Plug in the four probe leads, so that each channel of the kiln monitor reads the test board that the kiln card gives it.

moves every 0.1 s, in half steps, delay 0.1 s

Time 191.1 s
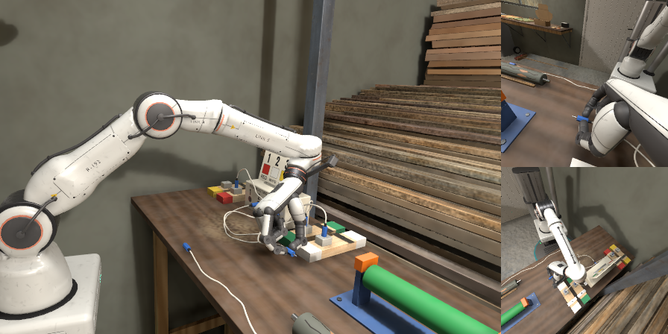C514 R524600446522590463415499448000t524551654i526580657m509564589r486560580l469559572e444520452

R433416557498462502500t501506497i501493496
R430426565498460502500t501507497
R429436571498458502500t501508497i501492496
R430446577500456502500
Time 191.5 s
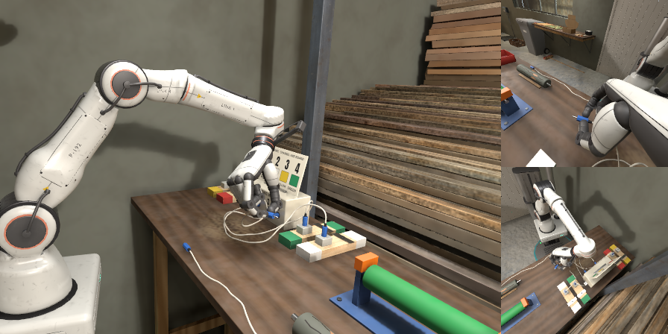C514 R509581461533590472437499422000t524551654i526579656m509564589r486561579l469559572e419502452

R435460586500454502500t501509497
R440478592500454502500i501491496
R446494597500452502500
R454512598502454502500
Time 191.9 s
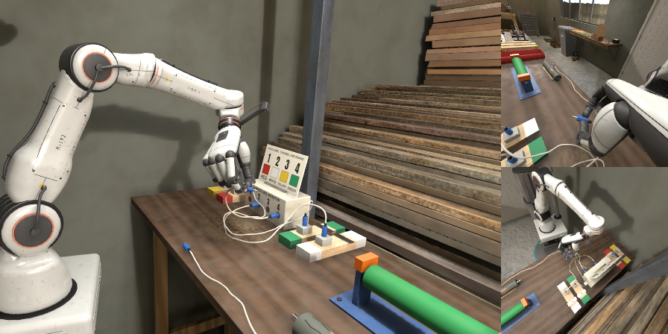C514 R496574482540590485468498405000t524552654i526579657m509564589r486561579l469559572e406498452

R461526600502454502500
R474538597502456500500
R480550596504458501500
R489558593504458501500
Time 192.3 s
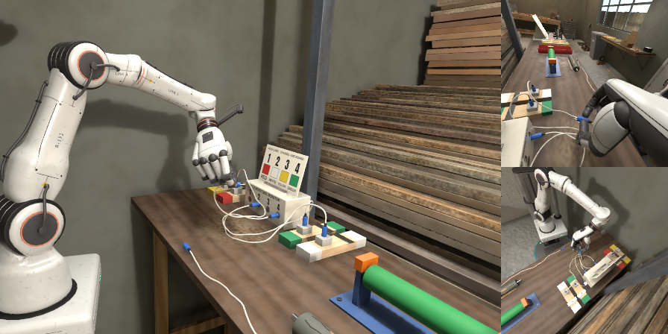C514 R489581505542591498502497400000t524551654i526579657m509564589r486561579l469559572e403498457

R495562592504460503500
R501568591504460503500
R508566586504462501500
R515560577504466501500
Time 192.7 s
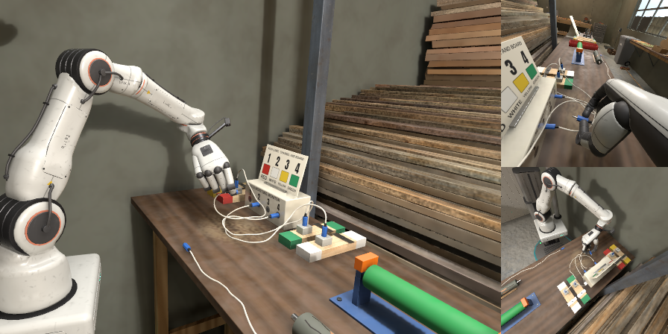C514 R489595526540591511531498405000t524551654i526579657m509564589r486561579l469559572e404503466

R521546564504472501500
R520528543504482501500
R515514522504492501500
R511504508
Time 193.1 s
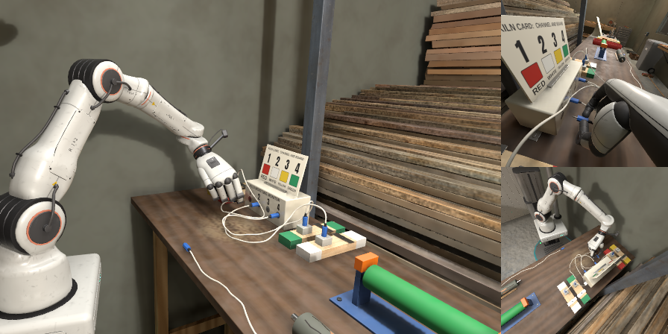C514 R492604539537591518547498411000t524551654i526579657m509564589r486561579l469559572e406506471

Rt502507497i501493496
Rt502504498i501495497
Rt502503499i501496498
hold
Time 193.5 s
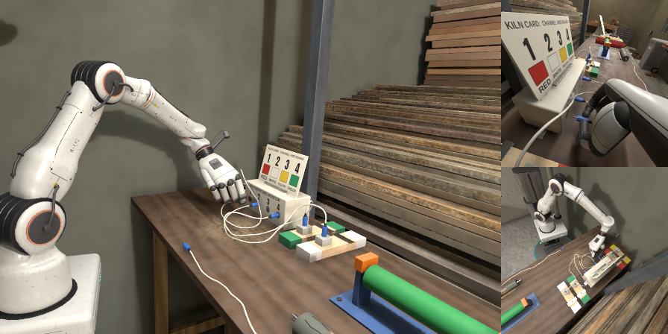C514 R493605540536591519547499412000t524551654i526579657m509564589r486561579l469559572e406507471

Rm500500501r500500501
Rl500500501
R501496496
hold
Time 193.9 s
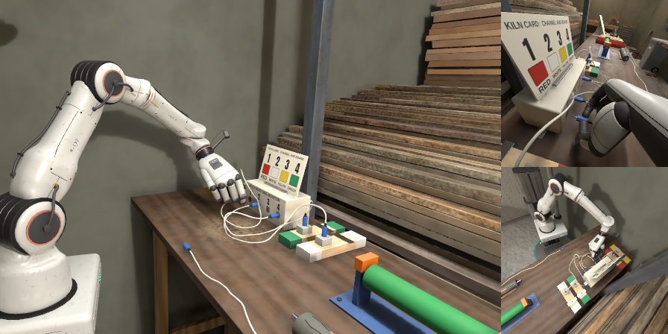C514 R493605540536591519547500412000t525550655i526579657m509564590r486561580l469559573e406506471

hold
hold
R500498500500498500500t501507497i501494497m500500501l501499500
R504498503t501509496i501492495l501500500
R506496503500498498500i501491495m500500499
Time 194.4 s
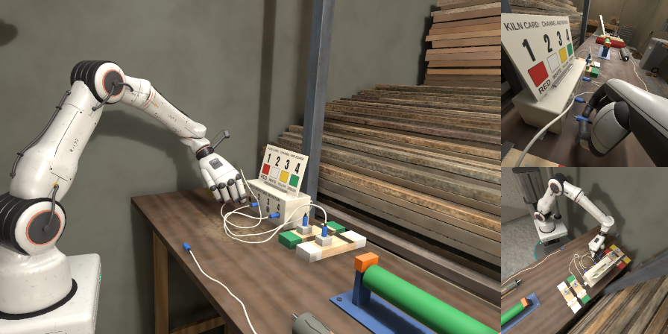C514 R493605540536591519548500412000t525551655i526579657m509564590r486561580l469559573e406506471

R506496503498498498500t501510496r499501499
R506496503l500500499
R506498503500498500500
R506498503
